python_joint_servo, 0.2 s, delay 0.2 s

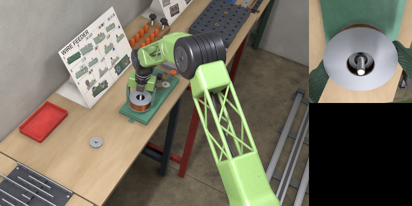R joints 7 55 81 0 44 35, 999 -123 74, 0 0 -100, -68 -74 0, 100. Torso joints 717. Base. Camera -18 574 1352, 55 -42 -72, -53 -85 9
arm.servo_j([0.131, 0.962, 1.410, 0.004, 0.769, 0.611])
arm.gripper.move(0.100)
torso.move(0.717)
base.move(0.000, 0.000, 0.000)

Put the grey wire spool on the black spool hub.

arm.servo_j([0.131, 0.966, 1.412, 0.005, 0.761, 0.611])
arm.gripper.move(0.088)
